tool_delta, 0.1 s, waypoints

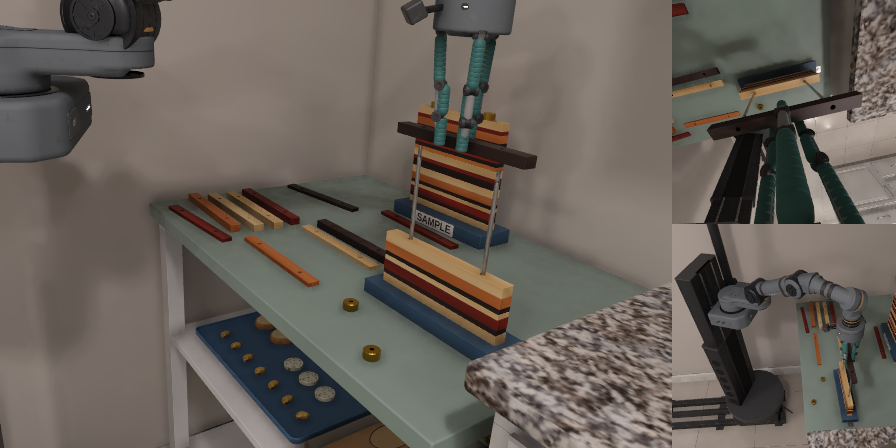R 175 156 810, -1 100 0, 91 0 -42, 32. Base. Camera 442, 2 34 94, 100 -5 0

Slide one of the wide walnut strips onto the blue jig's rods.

R501497508500500500491 B500500500
